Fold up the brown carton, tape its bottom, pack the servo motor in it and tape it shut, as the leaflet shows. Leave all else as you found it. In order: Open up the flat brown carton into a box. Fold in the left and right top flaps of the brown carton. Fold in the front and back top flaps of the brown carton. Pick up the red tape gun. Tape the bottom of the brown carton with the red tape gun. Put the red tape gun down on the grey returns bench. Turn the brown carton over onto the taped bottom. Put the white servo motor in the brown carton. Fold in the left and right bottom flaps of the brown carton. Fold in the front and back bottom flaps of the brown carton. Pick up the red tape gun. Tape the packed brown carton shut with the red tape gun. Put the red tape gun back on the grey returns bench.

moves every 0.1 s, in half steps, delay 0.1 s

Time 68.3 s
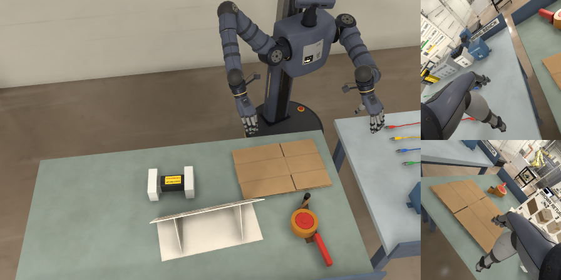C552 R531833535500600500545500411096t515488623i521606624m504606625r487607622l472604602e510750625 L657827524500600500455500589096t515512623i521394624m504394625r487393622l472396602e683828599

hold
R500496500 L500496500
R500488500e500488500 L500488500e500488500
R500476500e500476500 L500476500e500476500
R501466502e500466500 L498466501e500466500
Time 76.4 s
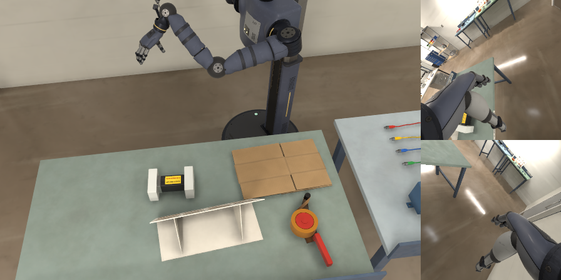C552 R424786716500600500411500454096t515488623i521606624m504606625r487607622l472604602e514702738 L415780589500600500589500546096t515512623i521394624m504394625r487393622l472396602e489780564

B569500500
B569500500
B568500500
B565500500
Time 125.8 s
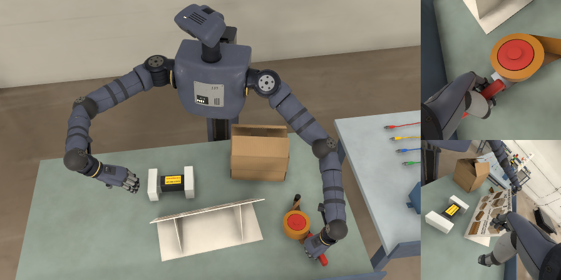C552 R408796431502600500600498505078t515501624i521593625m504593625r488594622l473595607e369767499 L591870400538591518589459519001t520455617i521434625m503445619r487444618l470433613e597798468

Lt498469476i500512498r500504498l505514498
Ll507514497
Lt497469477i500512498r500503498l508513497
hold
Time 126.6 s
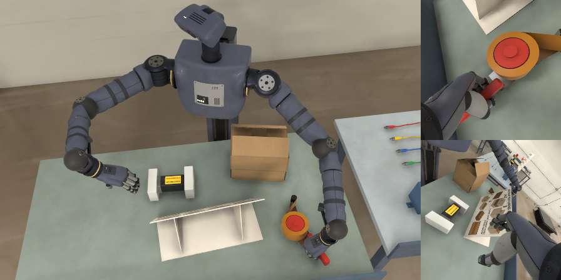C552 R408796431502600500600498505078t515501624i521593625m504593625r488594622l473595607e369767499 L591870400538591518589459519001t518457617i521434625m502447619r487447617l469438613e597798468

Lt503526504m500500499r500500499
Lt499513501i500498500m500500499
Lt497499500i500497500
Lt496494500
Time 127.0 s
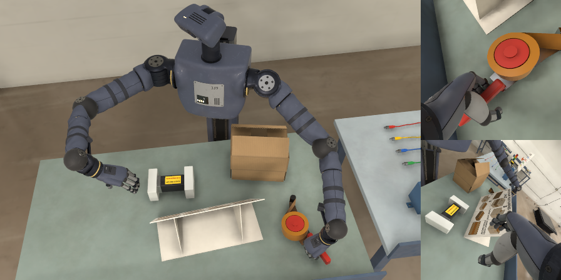C552 R408796431502600500600498505078t515501624i521593625m504593625r488594622l473595607e369767499 L591870400537591518589459519028t518485622i521437625m502447618r487447616l471439613e597798468

Lt498492500
hold
Lt500497500
hold
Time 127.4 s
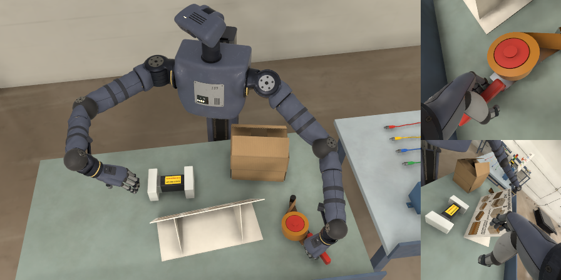C552 R408796431502600500600498505078t515501624i521593625m504593625r488594622l473595607e369767499 L591870400537591518589459519020t516477622i521437625m502447618r487446616l471439613e597798468

hold
Li500508500m503511494r503513493l497494500
Li500516494m504513490r503513491l502504499
Li500514494m501513490r501510493l506514497
Li500508495m500511489r500504497l506514497
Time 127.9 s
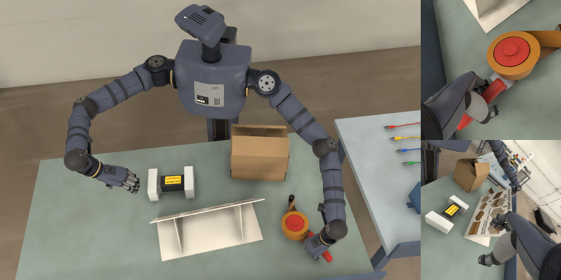C552 R408796430501600500600499505078t515501624i521593625m504593625r488594622l473595607e369767499 L591871400538591518589459519009t516476622i521448622m505458611r490458609l471439612e597798468

Li500504498m499511488r500502498l506513495
Lm500510488l505511495
Lm500509487l505510494
Lm502508487l504508495
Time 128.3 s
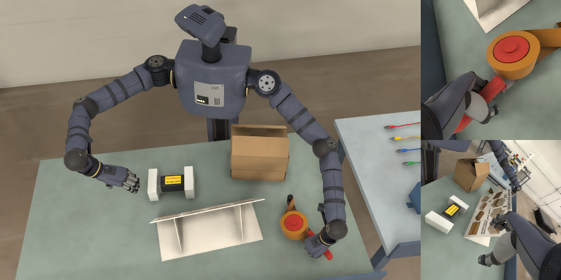C552 R408796430502600500600498505078t515501624i521593625m504593625r488594622l473595607e369767499 L591871400538591518589459519000t516476622i521454618m505470597r490461606l479459606e598798468

Lm502507487l503506496
Lm503506487l502505496
Lm502506487
Ll503502497
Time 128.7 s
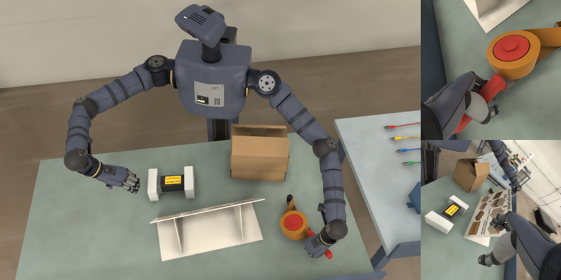C552 R408796430501600500600499505078t515501624i521593625m504593625r488594622l473595607e369767499 L591871400538591518589459519000t517477622i521454618m507473593r490461606l481466600e598798468

Lt498499500l502501497
Ll502501497
Lt497500500l502501497
L497498500
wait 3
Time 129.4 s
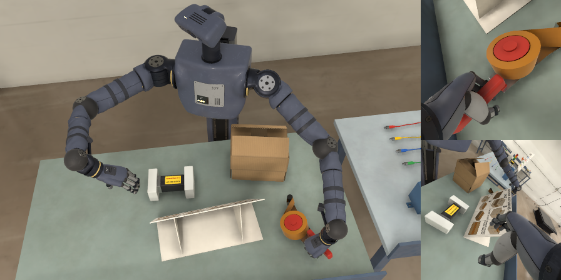C552 R408796430501600500600499505078t515501624i521593625m504593625r488594622l473595607e369767499 L591871400538591518589459520000t516478622i521454618m507474593r490461606l484468596e598798468

Lt496490503i499509493m499499495r501510489l499497500
Lt493488502i498511492m499500495l500502496
Lt492489501i499510492m499501494r502510488l501503495
Lt493491499i499506494m500503494r502509488l502503495
Lt494491499i499504494r501508488l502501496
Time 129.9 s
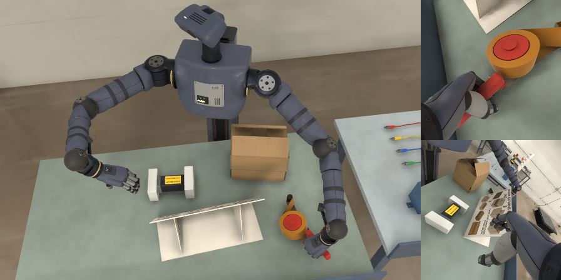C552 R408796430501600500600499505078t515501624i521593625m504593625r488594622l473595607e369767499 L591870400537591518589460519000t511474626i519465610m505469594r491469597l483472590e597798468

Li499504494r501507488l502500496
Lt496490499i499505493r500504490
Lt498490499i500505492r500503491l503500496
Lt499489500i500506492r500505488l503500495
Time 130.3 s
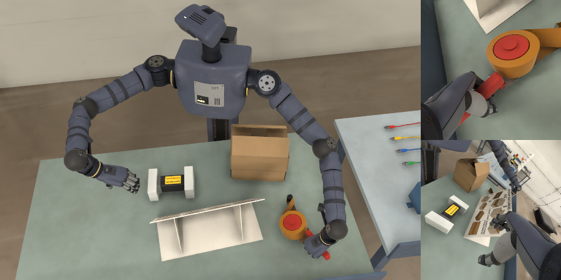C552 R408796430501600500600499505078t515501624i521593625m504593625r488594622l473595607e369767499 L591870400537591518589460519000t510476627i519467605m505468594r492474589l482472587e597798468

Lt501489500i500507491r500505487l503501495
hold
hold
L503498497489496493500t505488500r500497498l503500495
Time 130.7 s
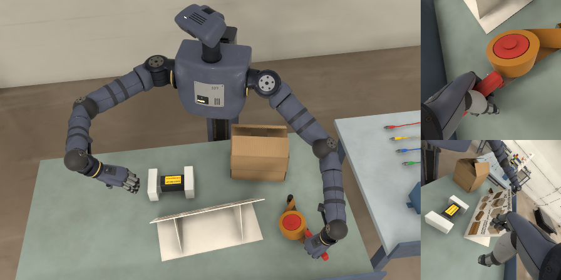C552 R408796430501600500600499505078t515501624i521593625m504593625r488594622l473595607e369767499 L591870400537591518589460520000t512479628i519468603m505468595r492478579l481473582e597798468

L503496495480494488500t507489500
L503494495479492486500t508489500l504500494
L503494495479490486500t505490499r499499499l504501492
L503496495476490486500t501490499i499507492l505503490
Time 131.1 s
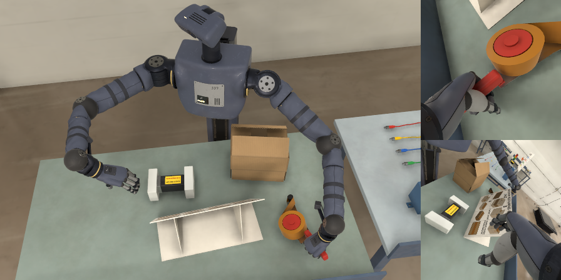C552 R408796430501600500600499505078t515501624i521593625m504593625r488594622l473595607e369767499 L592870399542590510586457528000t514480628i520467603m505471591r492475578l482472581e602797473

L502496493477492488500t500489499i499506493l504504489
L501498494487494493500
Lt503492500
L502502499497498497500
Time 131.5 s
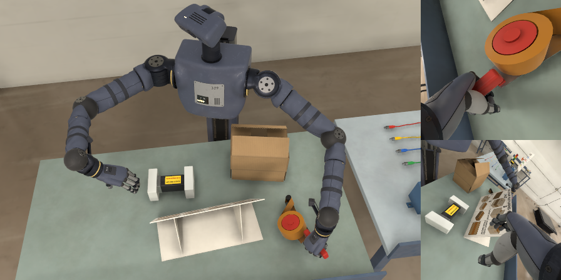C552 R408796431502600500600498505078t515501624i521593625m504593625r488594622l473595607e369767499 L592868397548588501581455538000t515477628i519468603m505472590r492475575l482472578e607795477

hold
Lt506504500
Lt516507498
L500502497
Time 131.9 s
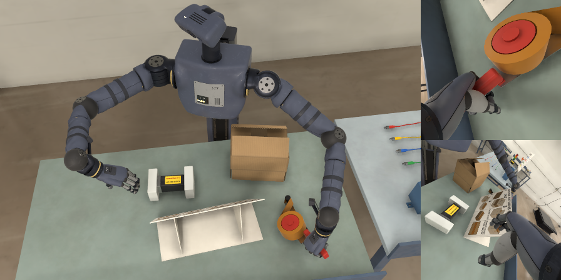C552 R408796431501600500600499505078t515501624i521593625m504593625r488594622l473595607e369767499 L592868397548588501581455538000t515481628i519468603m505472590r492475575l482473578e607795477

Lt510502497
Lt504501498
Lt501500499l505502491
Lt510503498l504502491
